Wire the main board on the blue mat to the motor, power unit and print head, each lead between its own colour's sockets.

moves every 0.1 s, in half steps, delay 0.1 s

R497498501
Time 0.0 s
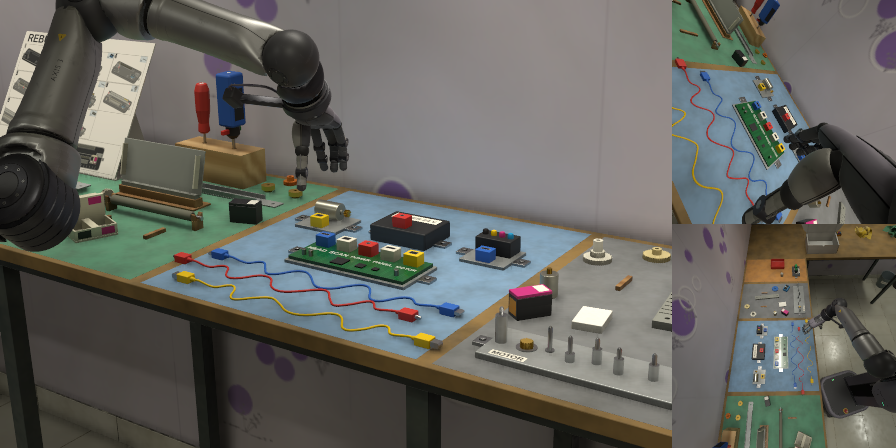C519 R486605600500600500534500594081t513490603i518589604m503590605r489590602e414547604

R498494499
R498482499e500484500
R498464499e500466500
R497446501e500450500
R497434501e498444499
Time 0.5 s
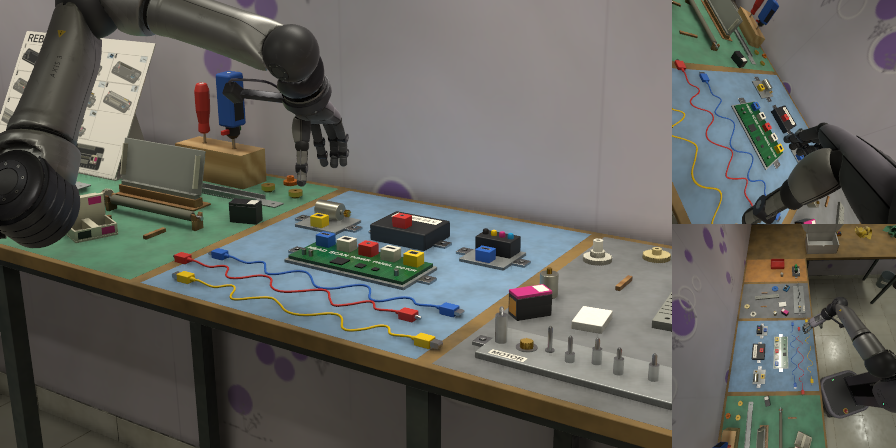C519 R486602600500600500534500594081t513490603i518589604m503590605r489590602e414545604

R497434501e499444497
R498442499e501446498
R498448499e500448500
R498450499e502448501
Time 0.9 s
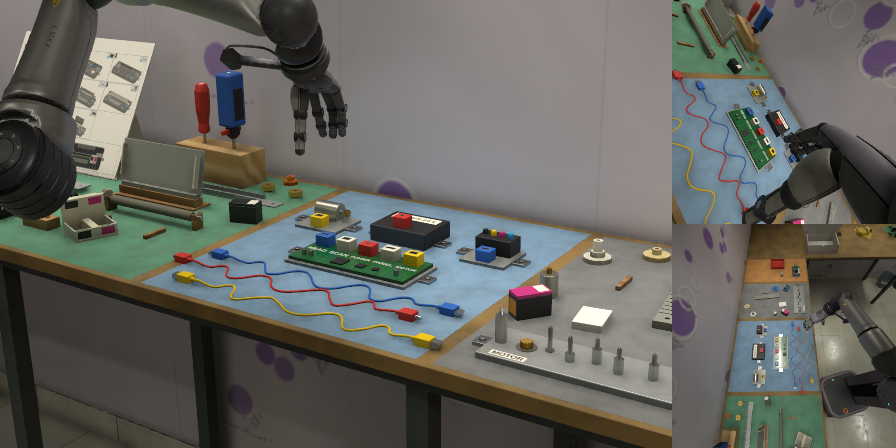C519 R486591600500600500534500594081t513490603i518589604m503590605r489590602e413535604

R497448501e502448501
R497454501e502448501
R497468501e504460502
hold
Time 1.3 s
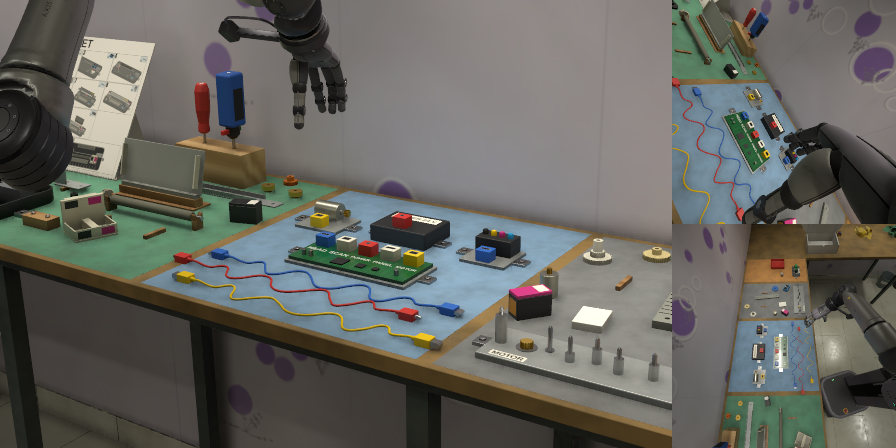C519 R486583600500600500534500594081t513490603i518589604m503590605r489590602e413526604

hold
hold
hold
hold
B501498498
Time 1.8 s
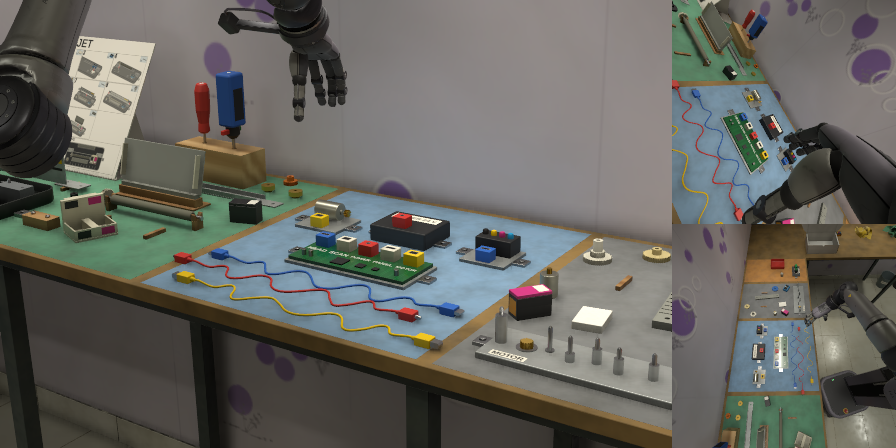C519 R486581600500600500534500594081t513490603i518589604m503590605r489590602e414523604

B505490494
B512479488
B518468481
B522459474
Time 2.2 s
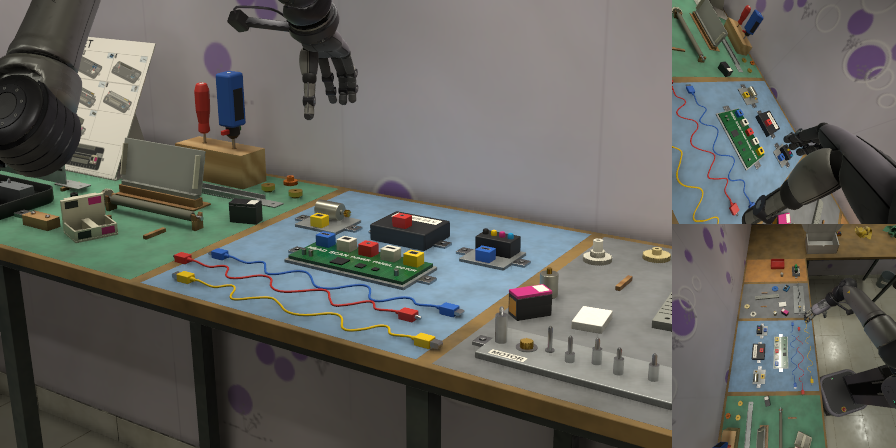C519 R492580598500600500536500593081t513490603i518589604m503590605r489590602e419523604

B526451469
B529446466
B531442464
B531441463
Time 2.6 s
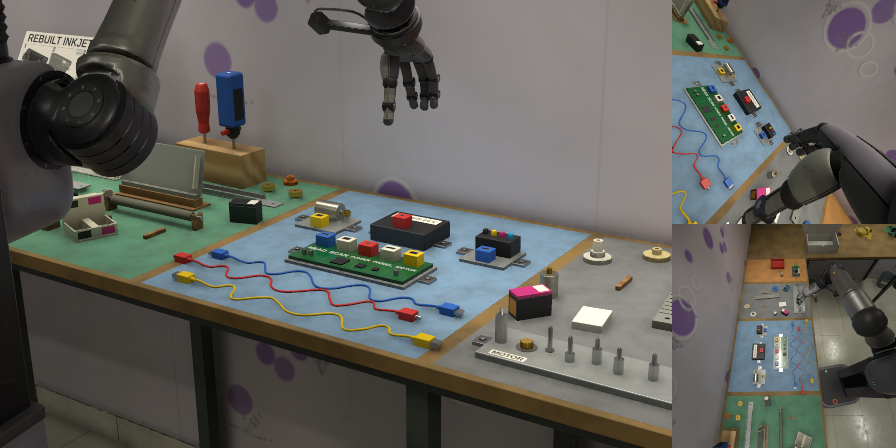C519 R520581588500600500545500589081t513490603i518589604m503590605r489590602e445523601

B531441464
B529445466
B526450469
B522457473
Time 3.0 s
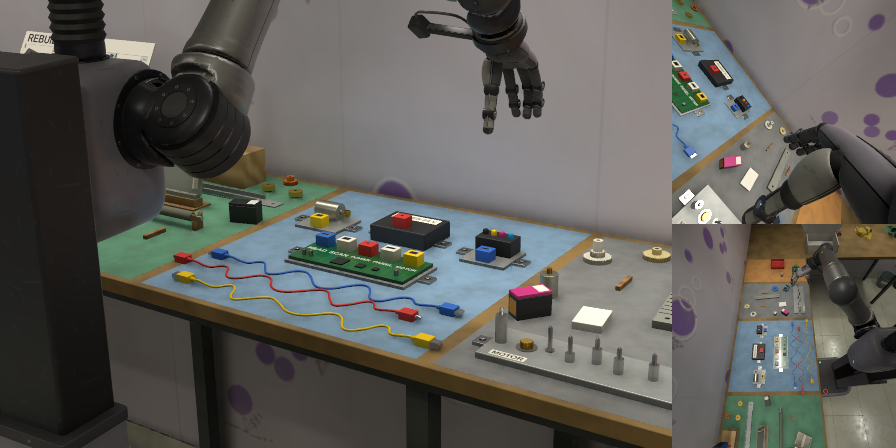C519 R550581574500600500554500584081t513490603i518589604m503590605r489590602e476523595

B518466479
B513476485
B508487492
hold
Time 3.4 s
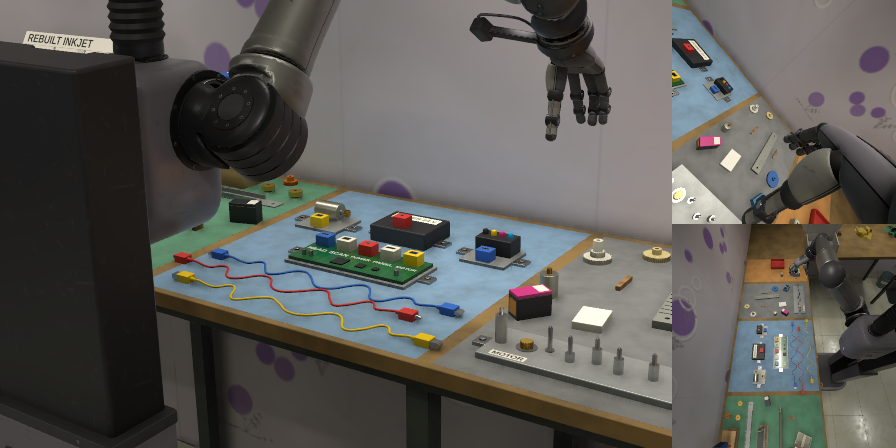C519 R565581565500600500559500581081t513490603i518589604m503590605r489590602e495523589

hold
hold
hold
hold
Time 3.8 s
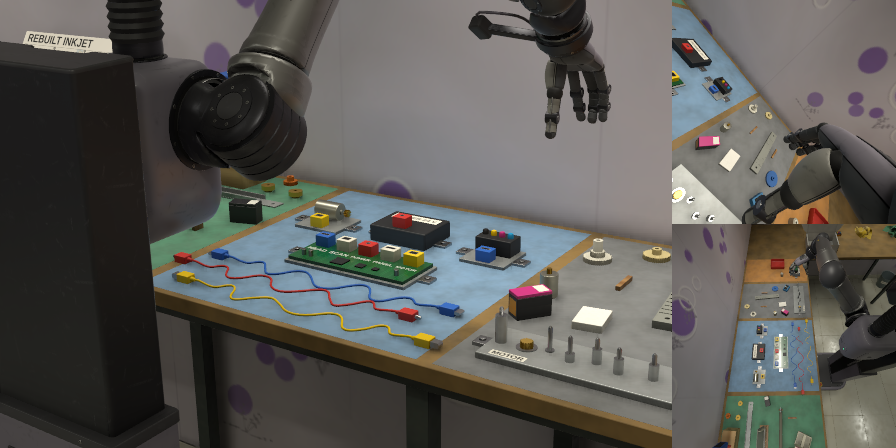C519 R564581565500600500559500581081t513490603i518589604m503590605r489590602e496523589

hold
hold
hold
Rm500499500
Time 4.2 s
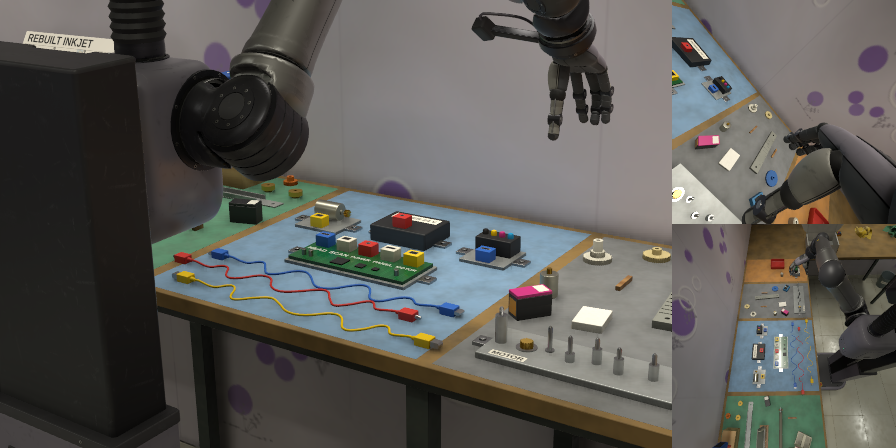C519 R565581565500600500559500581081t513490603i518589604m503590605r489590602e497523589

Ri498500500m500487500r500493501
Ri497500500m500460488r500468497
Ri496500500m501454471r501447475
Ri497500500m502466461r502456458
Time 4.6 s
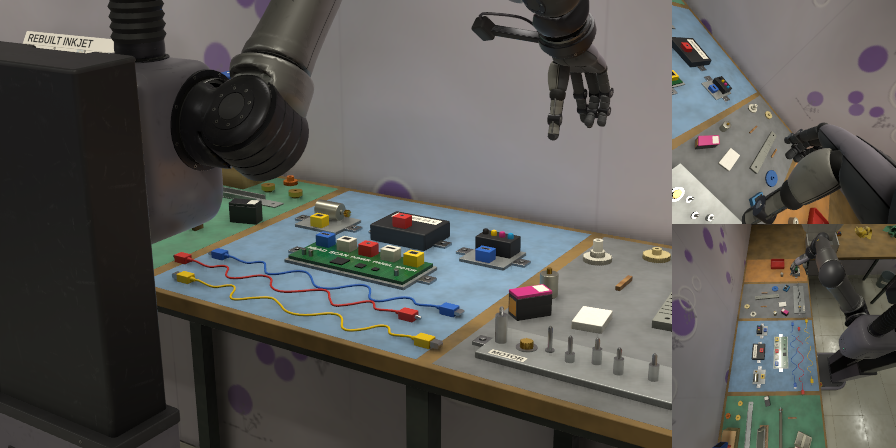C519 R565581565500600500559500581072t513490603i515589604m503560599r490567602e497523589

Rm502486470r501479462
Rm501496485r501496480
Rr501499494
Rr500500495
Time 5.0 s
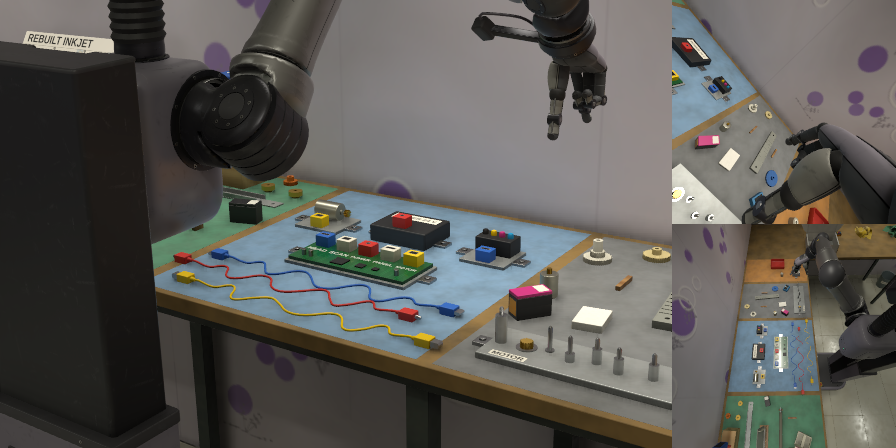C519 R565581565500600500559500581061t513489603i513589604m505537563r491534560e497523589

Re499494494
Re492484483
Re486474472
R495502507t500507501i500493501e484476473
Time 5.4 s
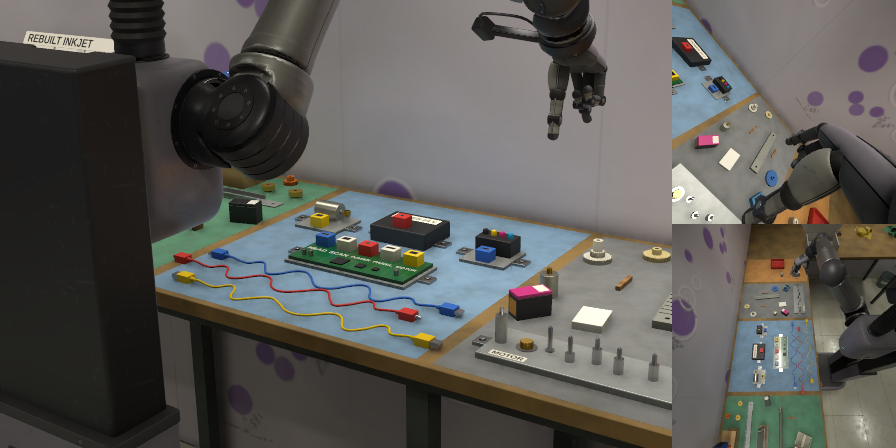C519 R565581565500600500559500581061t513489603i513589604m505537563r491534555e496522588

R487508522502500502500t500512501i500489501
R475520549505500507500t500513501i500486501e475494508
R459536583506500511500t500512500i500487500e464504527
R448548610510500514500t500512500i500487500
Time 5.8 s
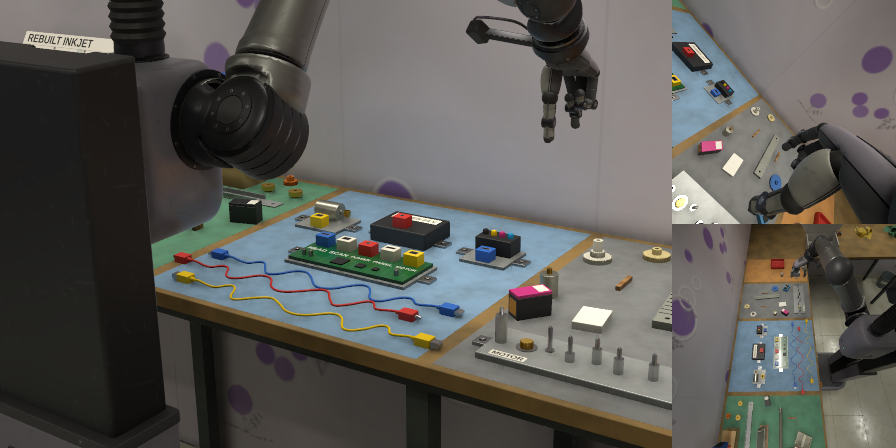C519 R563583570497600502559500581042t513502605i513575605m505537563r491534555e493519586

R437556624512500516500t500504500i500496500
R430562629514500516500t501519498i501482498m500500498r500500499e447506529
R426566629513500518500t500503500i500497500m500500499r501500500e450486497
R421566626514500518500t500502500m500500501e461468466
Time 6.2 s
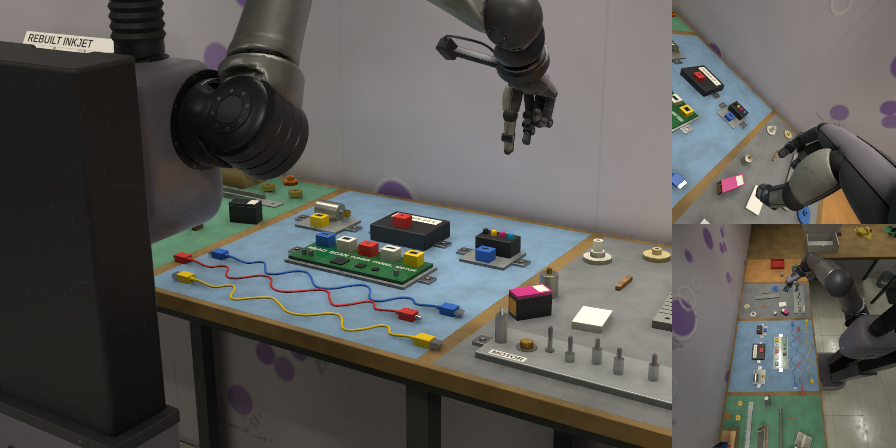C519 R552594591488599508559500581019t513517604i514559605m505537562r491534555e484522593

R415564621514500518500m500500501r500500501e473470462
R410564618514500518500i499502500e489476466
R406566616514500518500e504484472
R399566608514498518500e517490480
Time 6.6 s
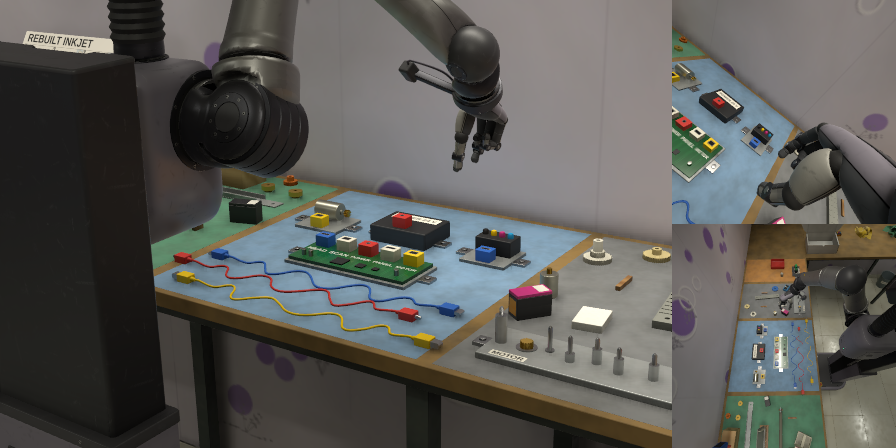C519 R537605612477596516559501581023t513515605i513564605m505537562r492534556e479517588

R392568601515498518500e521500495
R387568593515500518500e525510510
R380570585515500518500e527520522
R375570579515500518500e530526531
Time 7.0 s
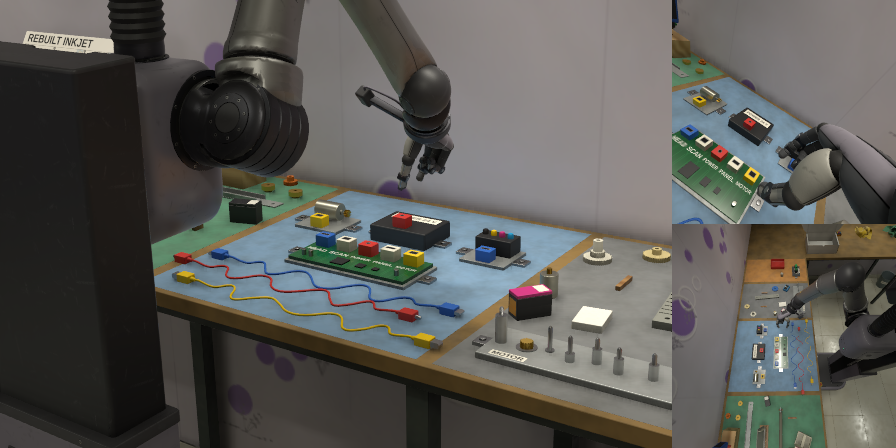C519 R519617630467591524558500581023t513515605i512564605m505537562r492534556e482517586

R368570570513500518500e526536542
R366568561513500520500e529544549
R363568553513500520500e528554557
R362568546515500518500e527566561
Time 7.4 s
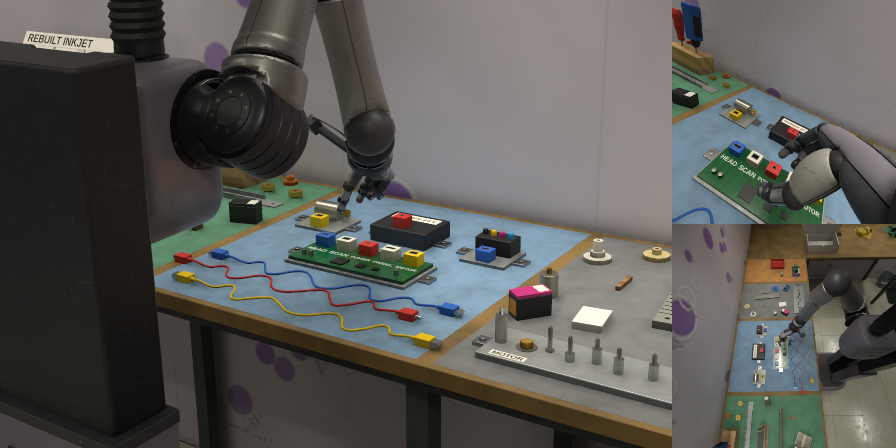C519 R495629642457585530558500581023t513515605i512564605m505537562r492534556e486522593

R358568542515500518500e527578565
R359566538513500518500e531592563
R362562534513500518500e534602560
R379554527512502516500e527600552
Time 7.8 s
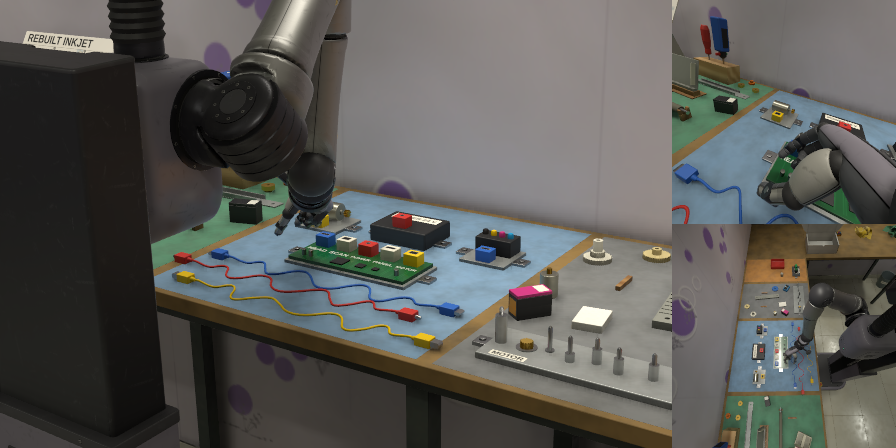C519 R471641650448577537558500582023t513515605i512564605m505537562r492534556e491535604

R406542519508502511500e523586538
R440528511505500507500e517560523
R469514506e513534510
R488504502502500502500e506514503
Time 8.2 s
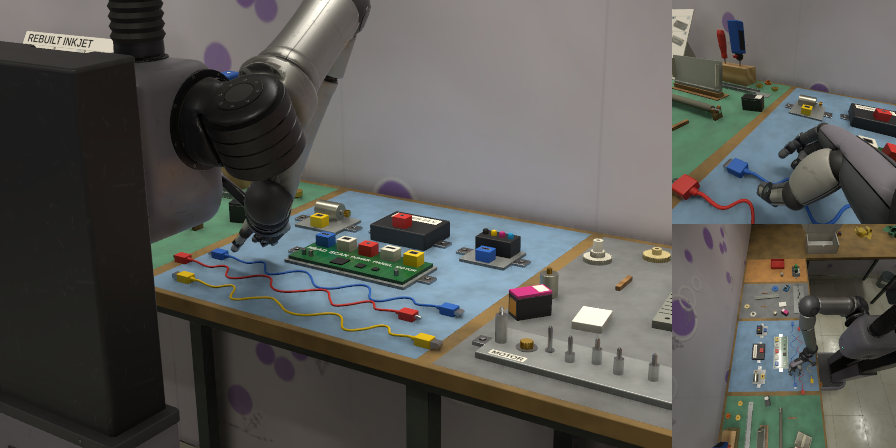C519 R455648653443571541558500581023t513515605i512564605m505537562r492534556e495550611

hold
hold
hold
E506502
E528507
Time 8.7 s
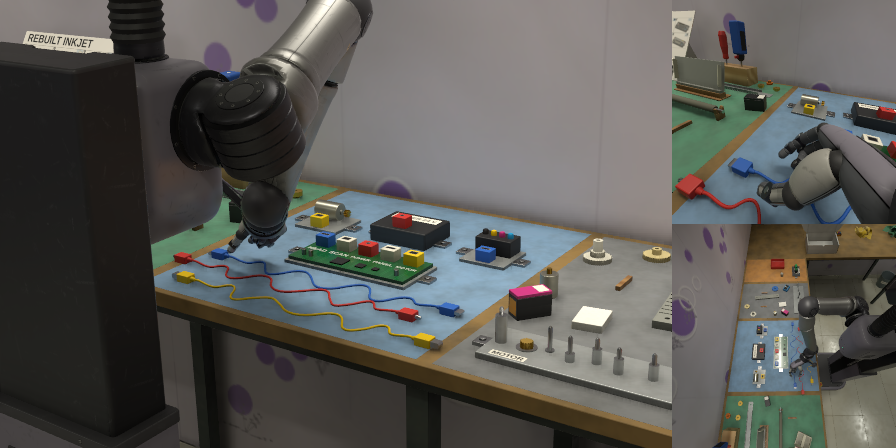C519 R454648653443571541558500581023t513515605i512564605m505537562r492534556e495552611

E560516
E594524
E620531
E632534
